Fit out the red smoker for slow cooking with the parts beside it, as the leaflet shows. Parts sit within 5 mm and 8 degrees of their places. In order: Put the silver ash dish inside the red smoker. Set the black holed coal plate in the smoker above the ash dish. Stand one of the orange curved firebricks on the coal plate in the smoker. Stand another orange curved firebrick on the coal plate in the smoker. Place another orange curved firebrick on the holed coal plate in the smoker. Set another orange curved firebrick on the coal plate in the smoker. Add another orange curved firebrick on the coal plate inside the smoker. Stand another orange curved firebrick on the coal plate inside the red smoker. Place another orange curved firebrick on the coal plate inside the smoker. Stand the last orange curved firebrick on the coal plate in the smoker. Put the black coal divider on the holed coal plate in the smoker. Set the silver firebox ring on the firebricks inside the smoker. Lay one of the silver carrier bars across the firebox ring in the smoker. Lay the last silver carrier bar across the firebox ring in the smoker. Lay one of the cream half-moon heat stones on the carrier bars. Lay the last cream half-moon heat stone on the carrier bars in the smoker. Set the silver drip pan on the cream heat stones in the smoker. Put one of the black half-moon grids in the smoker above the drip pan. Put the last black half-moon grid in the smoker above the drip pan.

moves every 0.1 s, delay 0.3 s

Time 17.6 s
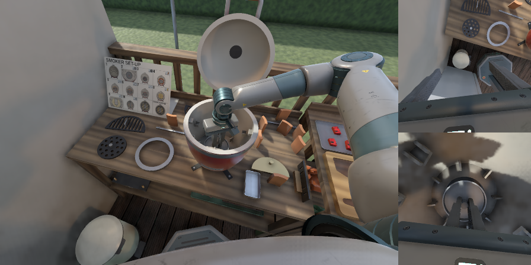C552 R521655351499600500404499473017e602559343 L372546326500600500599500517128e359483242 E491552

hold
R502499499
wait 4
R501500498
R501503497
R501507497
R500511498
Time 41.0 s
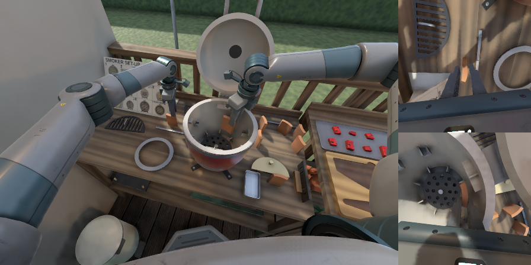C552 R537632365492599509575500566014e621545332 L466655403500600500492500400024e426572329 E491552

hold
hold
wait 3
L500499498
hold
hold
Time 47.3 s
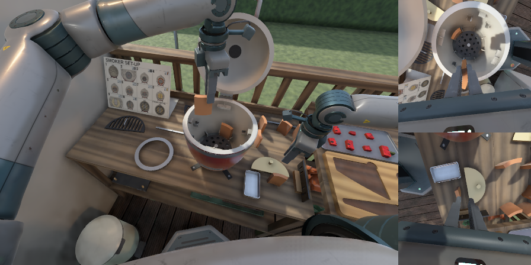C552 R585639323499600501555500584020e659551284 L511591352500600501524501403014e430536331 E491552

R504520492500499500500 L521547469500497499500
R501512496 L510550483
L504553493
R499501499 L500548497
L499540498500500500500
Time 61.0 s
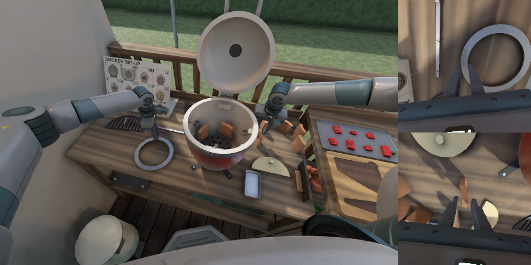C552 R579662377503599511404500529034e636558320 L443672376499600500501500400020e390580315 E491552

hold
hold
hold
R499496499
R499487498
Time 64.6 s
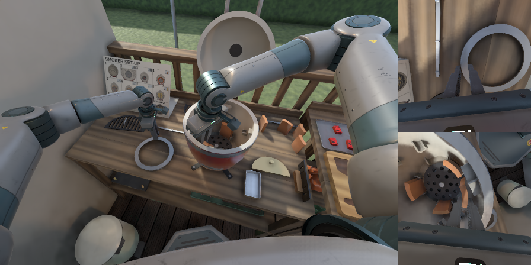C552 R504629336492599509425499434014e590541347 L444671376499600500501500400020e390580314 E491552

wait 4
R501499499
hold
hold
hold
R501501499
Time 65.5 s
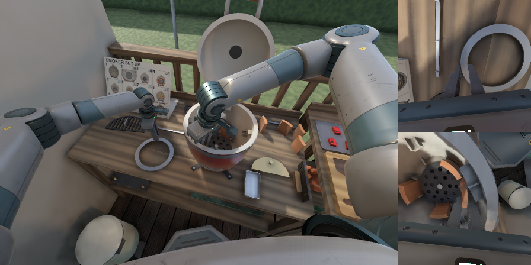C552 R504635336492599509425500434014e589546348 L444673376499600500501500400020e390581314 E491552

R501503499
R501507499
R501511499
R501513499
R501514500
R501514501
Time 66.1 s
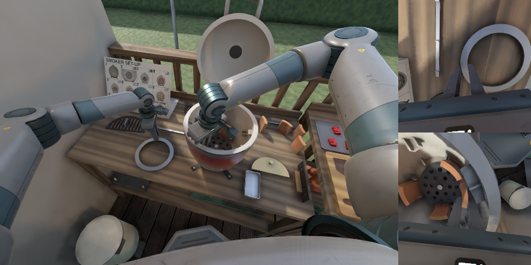C552 R504636336492599509425500434014e590547348 L444673376499600500501500400020e390581314 E491552

R502514501
R502509501
R501504500
hold
hold
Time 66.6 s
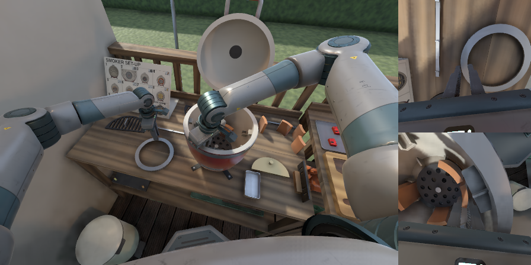C552 R505643337492599509425500434014e590552348 L444673376499600500501500400020e390581314 E491552

R500501499500500500510
R500501499500500500505
R500498499
R500486499
R502472499
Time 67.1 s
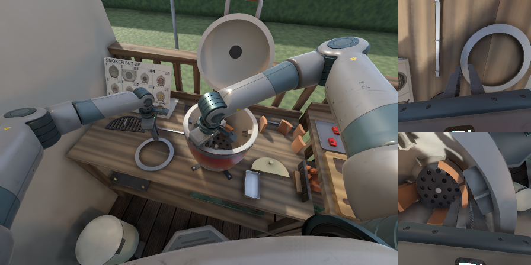C552 R505644337492599509425500434022e590552348 L444673376499600500501500400020e390581314 E491552

R510456500500504500500
R521446502499508500500e524462489
R538443504499514499500e541460482
R553445506498519499500e554464473
R565450507497523498500e563471466
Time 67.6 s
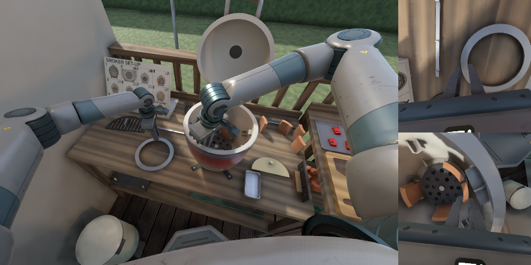C552 R507634337492599509423499436019e592548347 L444673376499600500501500400020e390581314 E491552

R572457508497525498500e567479459
R575464509497527498500e568487454
R577470511497528498500e564495451
R578479515496528498500e559501450
R579490520496527498500e553509451
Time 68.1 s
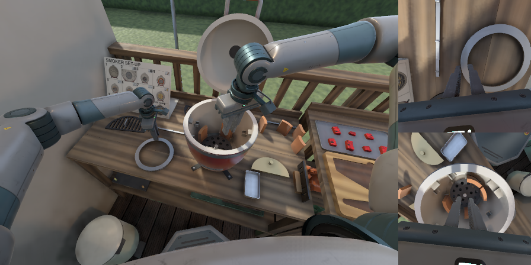C552 R531612341496600508408499461019e614533335 L444673376499600500501500400020e390581314 E491552

R575507526496524499500e542517458
R569524531497521499500e532522467
R557542536497515499500e517524483
R547555539498510499500e508524494
R538562541499505499500
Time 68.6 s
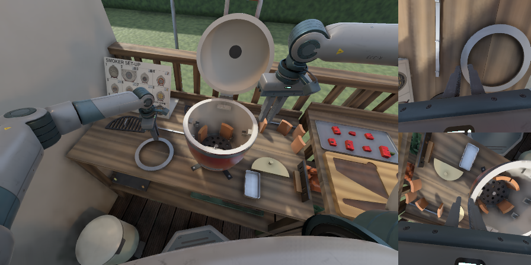C552 R563607349498600503400498499019e640534314 L443673377499600500501500400020e390581315 E491552

R533565543500502499500
R529564546
R525561549
R519553548
R514544545e475517528
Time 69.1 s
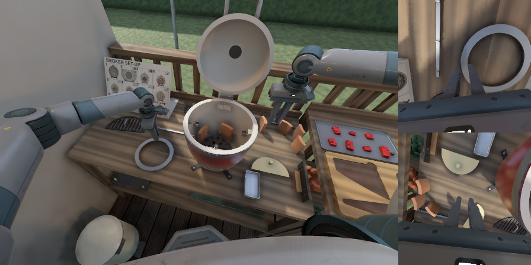C552 R582631366499600499401499512019e644544310 L443673377499600500501500400020e390581315 E491552

R509533538
R506525531
R504519524
R502514518
R501508511
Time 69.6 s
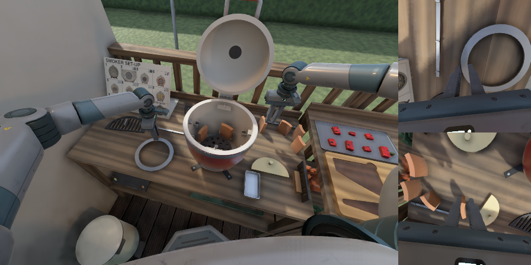C552 R589651385499600499401499512019e636553319 L443673376499600500501500400020e390581314 E491552

hold
hold
hold
hold
hold
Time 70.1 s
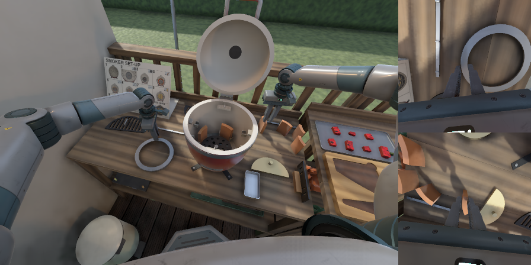C552 R590656391499600500401499511019e632556323 L443673376499600500501500400020e390581314 E491552

hold
R498498499
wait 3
R499505499500500499515
R499511498
R499517498500501499500
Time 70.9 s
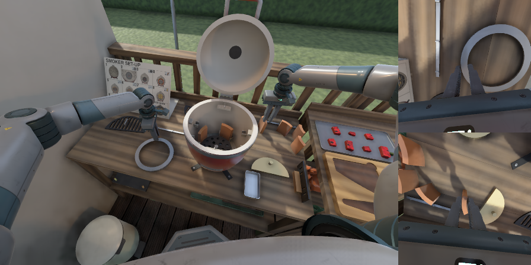C552 R590656391499600500401499511019e632556324 L443673376499600500501500400020e390581314 E491552

R499517498
R499516498
R499512499500500500500
R499507499
hold
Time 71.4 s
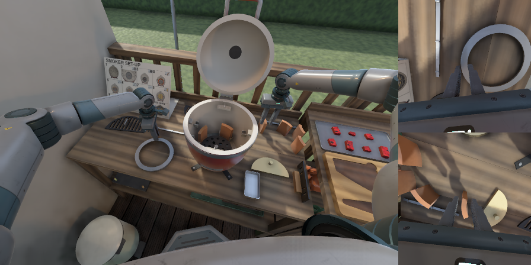C552 R590662391500600500401500512034e630558325 L443673376499600500501500400020e390581314 E491552

hold
hold
R500498499500500500466
hold
hold
hold
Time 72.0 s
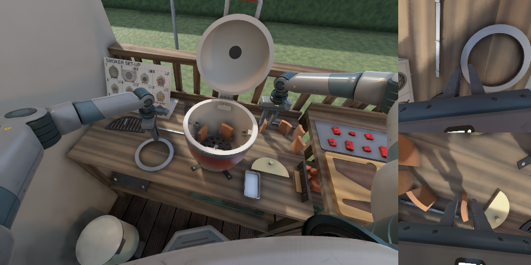C552 R590665391500600500401500512034e629560325 L443673376499600500501500400020e390581314 E491552

R499497499
R499486497
R499472495
R499453486
R498439476e521471482
R498429466e525467475
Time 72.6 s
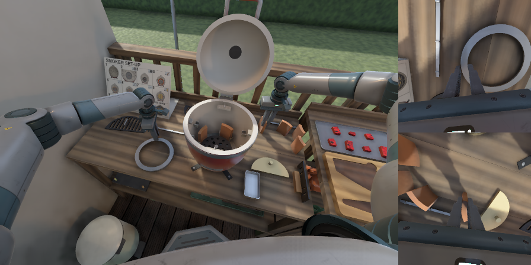C552 R590664391500600499401500512014e630560325 L443673376499600500501500400020e390581314 E491552

R497424459
R494422455
R489422454
R480424455
R471427456e505476490
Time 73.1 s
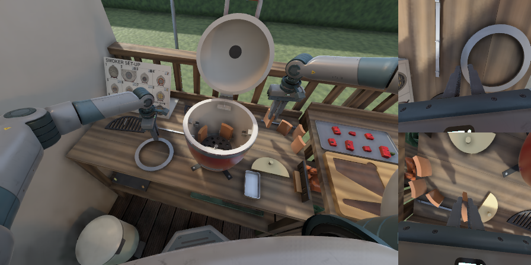C552 R590639381500600501401500512014e639548316 L443673376499600500501500400020e390581314 E491552

R459432457e495471501
R450438458
R441445458
R435452457
R431460455499501500500e465467530
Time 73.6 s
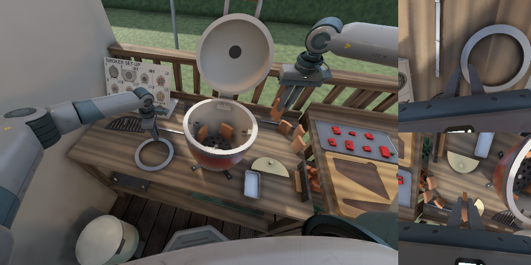C552 R581608363500600501401500512014e645537307 L443673377499600500501500400020e390581315 E491552

R430468455499504501500e459466532
R434485458499515501500e456470532
R441505463499527501500e458480531
R454530471499539501500e463495529
R467549479500545501500e472508526
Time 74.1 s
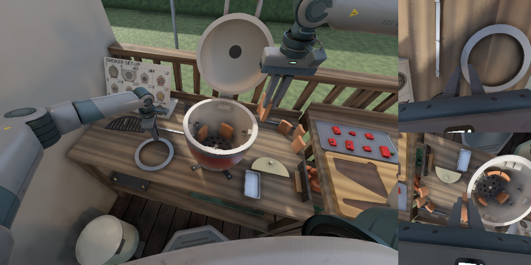C552 R555588346501600500401501514014e634524317 L443673376499600500501500400020e390581315 E491552

R480565487500543501500e479523524
R489574492500535501500e484535522
R494574495500522501500e489540519
R497568497500511501500e492540515
R499555498e493534511
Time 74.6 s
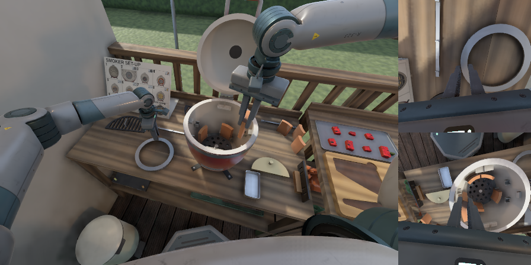C552 R537601335501600500421501561014e620521328 L444673377499600500501500400020e390581315 E491552

R500543498
R500532498
R500523498
R499514499
hold
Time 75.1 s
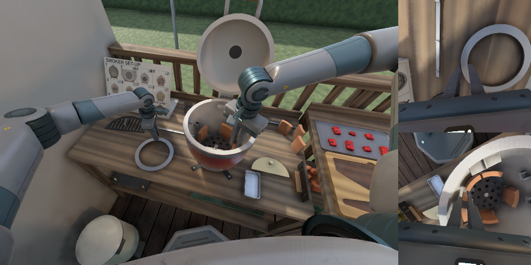C552 R535629334500600499434500575014e617536334 L443673376499600500501500400020e390581314 E491552

hold
hold
hold
R500500499
R500503499
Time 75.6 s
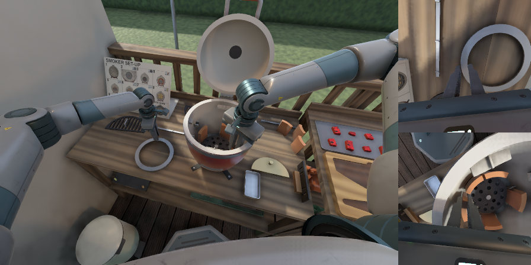C552 R535635334500600500434500575014e616541335 L443673376499600500501500400020e390581314 E491552

R500507499
R500511499
R499513499
R498514499
R497515500
R497514500
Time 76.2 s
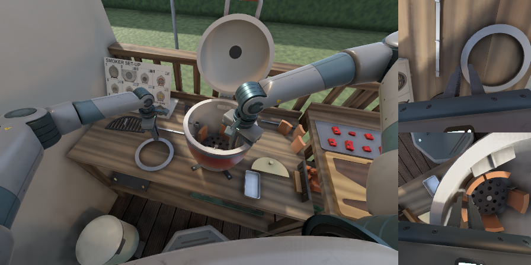C552 R535638334500600500434500575014e616543336 L443673376499600500501500400020e390581314 E491552

R498509500
R498504499
hold
hold
R500499499500500500500
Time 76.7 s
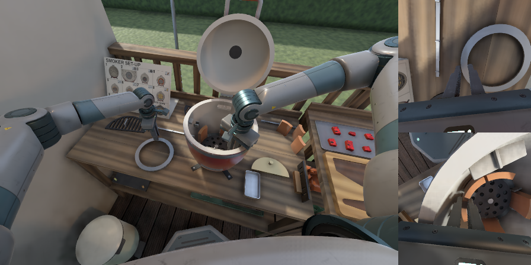C552 R534644334500600500434500575014e614547337 L444673376499600500501500400020e390581314 E491552

hold
hold
hold
R500499499500500500510
R500499499500500500505
hold
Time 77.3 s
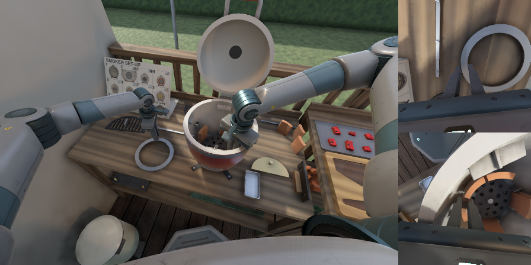C552 R534644334500600499434500575014e614547337 L444673376499600500501500400020e390581314 E491552

hold
hold
R499489499
R499476499
R501459505500504500500
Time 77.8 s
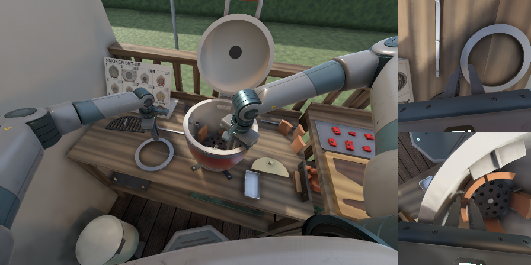C552 R534644334500600499434500575019e614547337 L444673376499600500501500400020e390581314 E491552

R504446512500510500500
R508436522500516501500e516464485
R513431529500522501500e517463482
R525437532499526501500e527469475
R540447532499529501500e536479468
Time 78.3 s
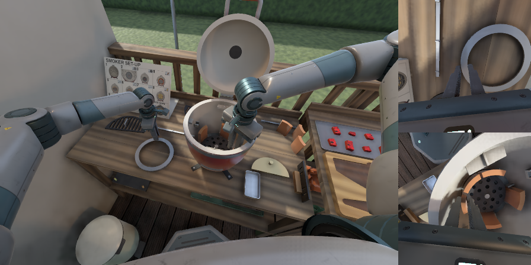C552 R535633336500600499437500578019e616541335 L444673376499600500501500400020e390581314 E491552

R557462530499531502500e545494460
R568475527500533502500e547503456
R574488523500535502500e546510454
R576497520500536501500
R575504518500537501500
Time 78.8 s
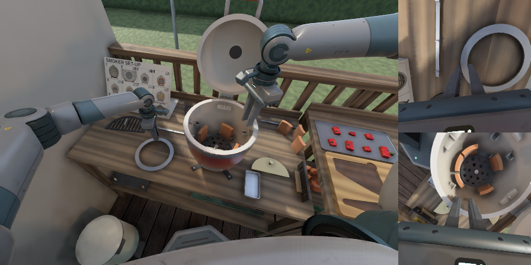C552 R547608349497600499470500596019e630529323 L444673376500600500501500400020e390581314 E491552

R575509518501538501500
R574514519501538501500
R573519519501538501500
R572526519501538501500e517515471
R569531519502537500500
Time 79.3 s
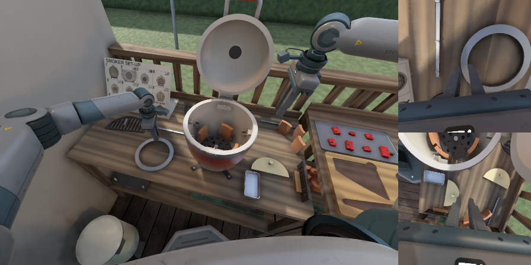C552 R579607359493600501524501597019e648536303 L443673377499600500501500400020e390581315 E491552

R566537520502536500500
R563543519502535500500
R559551518502533500500
R554556517503530500500
R543557513503525499500
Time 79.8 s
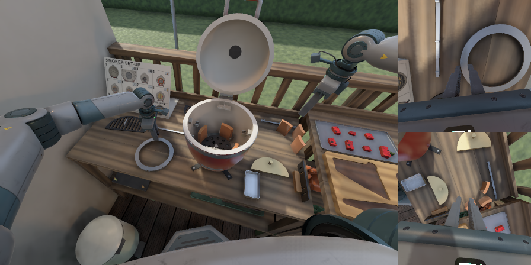C552 R610618367493600506572501570019e656543289 L443673377499600500501500400020e390581315 E491552

R532554510502521499500
R519547506502515499500
R511539504502511499500e495506514
R504530501502507499500e494504512
R502522500501505500500
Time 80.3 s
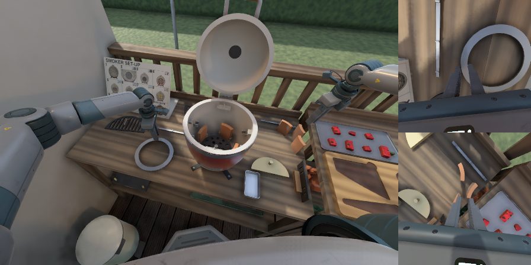C552 R631641374496599510594501534019e657549289 L443673377499600500501500400020e390581315 E491552

R500514499
R500506500500502500500
hold
hold
hold
